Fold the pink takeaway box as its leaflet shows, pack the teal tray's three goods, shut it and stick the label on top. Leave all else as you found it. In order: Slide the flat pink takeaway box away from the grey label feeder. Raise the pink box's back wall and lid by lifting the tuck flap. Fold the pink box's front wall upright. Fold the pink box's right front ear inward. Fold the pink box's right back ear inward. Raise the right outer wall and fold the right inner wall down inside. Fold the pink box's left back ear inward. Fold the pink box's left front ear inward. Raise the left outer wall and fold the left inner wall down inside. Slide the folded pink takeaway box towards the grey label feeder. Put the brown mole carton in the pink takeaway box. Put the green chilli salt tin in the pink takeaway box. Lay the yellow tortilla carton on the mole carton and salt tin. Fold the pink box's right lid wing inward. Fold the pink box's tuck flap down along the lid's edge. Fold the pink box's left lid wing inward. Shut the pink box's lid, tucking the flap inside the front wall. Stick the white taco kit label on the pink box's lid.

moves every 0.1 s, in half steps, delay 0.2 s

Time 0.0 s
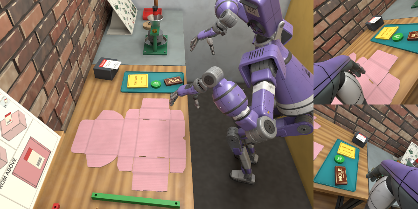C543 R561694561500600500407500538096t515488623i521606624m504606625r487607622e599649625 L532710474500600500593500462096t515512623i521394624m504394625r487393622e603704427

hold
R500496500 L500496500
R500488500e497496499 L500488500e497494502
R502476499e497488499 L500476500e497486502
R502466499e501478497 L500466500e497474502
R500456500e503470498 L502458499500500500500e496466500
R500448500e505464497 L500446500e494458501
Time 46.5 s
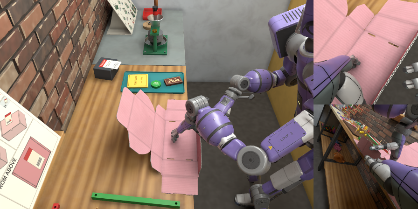C543 R574740480490599491433487427030t556604574i527644597m505653602r481646596e664702523 L539734440542588479579453461096t516514622i521370607m504369608r487369604e578685377

R491488622530480473500e434464589
R482490606525482476500 Lt498497500
R460490569517488482500 Lt499498500
R439490530511492491500
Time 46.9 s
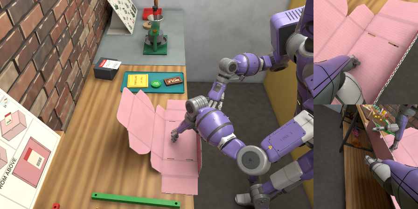C543 R572738504507599511444513418030t556604574i527644597m505653602r482645597e651695541 L539734440542588479579453461096t515514622i521370607m504369608r487369604e578685377

R416478504510494494500r500500501
R403468493510494494500
R396464478510494494500
R407470462510492494500m499501499r499500499
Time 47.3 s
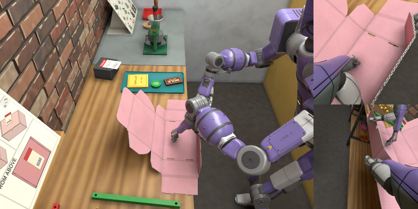C543 R558734505511598518448521417029t556604574i527644597m505652603r483645598e630695542 L539734440542588479579453461096t515513622i521370607m504369608r487369604e578685378

R437476445510492494500r500501499
R469482432511492496500i500501499m499502498r500500499e434508453
R503488431510492497500i500501498
R521492441509492495500i501501498
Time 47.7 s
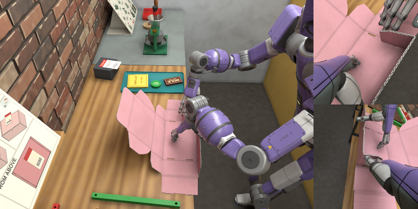C543 R545728496515596526454530416030t556604574i526643598m504653602r482645597e610695533 L539734440542588479579453461096t515513622i521370607m504369608r487369604e578685378

R515496467
R500494493
R488472512497502502500
R485446518
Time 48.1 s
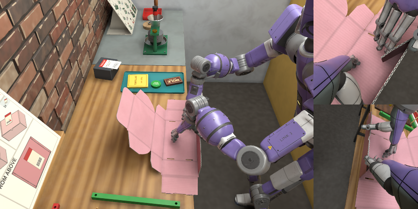C543 R548727488516594530457534416030t556604574i526643597m504654601r482644597e608696530 L539734440542588479579453461096t515513622i521370607m504369608r487369604e578685378

R489434513497502502500i501500500e475468524
R494438506e473460533
R497462502e482470525
hold
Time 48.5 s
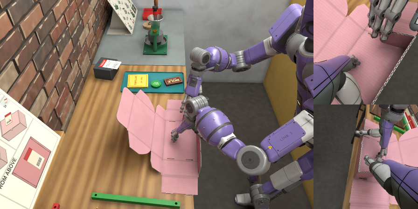C543 R546714491514595528456532416030t556604574i527643597m504654601r482644597e603691534 L539734440542588479579453461096t515513622i521370607m504369608r487369604e578685378

R500500500
hold
hold
R467524538483504510500
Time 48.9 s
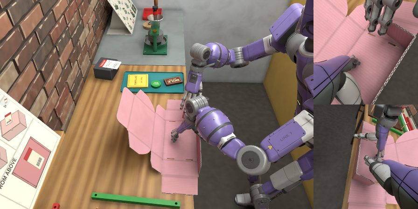C543 R546713491515595528456532416030t556604574i527643597m504654601r482644597e602689535 L539734440542588479579453461096t515513622i521370607m504369608r487369604e578685378

R435546579467506520500
R422560603459510525500
R421560601458510527500
R419562602458510527500
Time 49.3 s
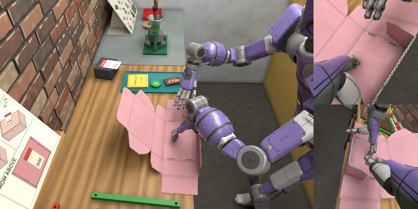C543 R535720502505599509451511414030t556604574i527643597m504654601r482644597e609690540 L539734440542588479579453461096t515513622i521370607m504369608r487369604e578685377

R419564598460510526500
R423572574467510522500
R430584542476508519500
R438590502488504512500
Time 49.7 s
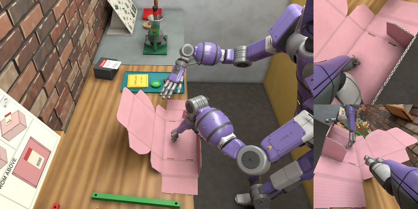C543 R519733519489598481446478419030t556604574i527643597m504654601r482644597e606690537 L539734440542588479579453461096t515513622i521370607m504369608r487369604e578685377

R447588474
R473554455
R506506452
R532470464509500495500
